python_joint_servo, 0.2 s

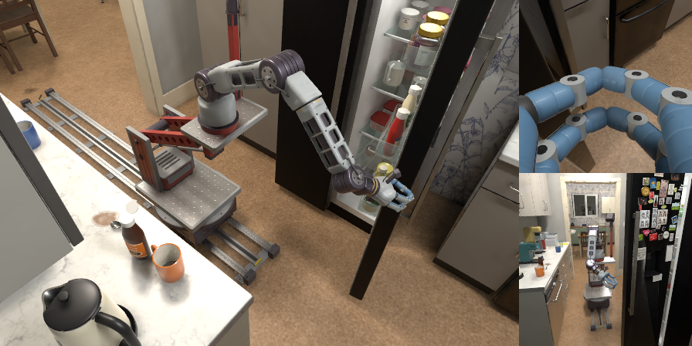R joints 10 55 77 -96 -48 148, 1080 48 975, 56 66 -50, 76 -65 1, 0, tips 18 -7 142, 18 3 143, -18 6 142, -18 -4 142. Torso joints 430. Base. Camera 1212 -868 1897, -44 54 -71, 77 64 0
arm.servo_j([0.174, 0.956, 1.345, -1.676, -0.845, 2.591])
arm.gripper.move(0.000)
arm.move_thumb(0.018, -0.007, 0.142)
arm.move_index(0.018, 0.003, 0.143)
arm.move_middle(-0.018, 0.006, 0.142)
arm.move_ring(-0.018, -0.004, 0.142)
torso.move(0.430)
base.move(0.000, 0.000, 0.000)

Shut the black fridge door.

arm.servo_j([0.174, 0.956, 1.344, -1.678, -0.846, 2.593])
arm.move_thumb(0.018, 0.012, 0.130)
arm.move_index(0.018, -0.025, 0.123)
arm.move_middle(-0.018, -0.022, 0.123)
arm.move_ring(-0.018, 0.023, 0.123)
base.move(0.038, -0.001, 0.000)
